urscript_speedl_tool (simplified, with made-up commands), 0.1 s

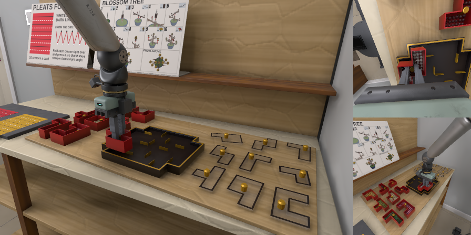R -164 274 614, 0 100 0, 51 0 86, 12. Base. Camera 346, 0 33 94, 100 -1 0

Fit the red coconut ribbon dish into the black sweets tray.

speedl(in_tool([0.000, 0.000, 0.000, 0.00, 0.00, 0.00]), a=5)
rq_move(255)
set_base([0.000, 0.000, 0.00])
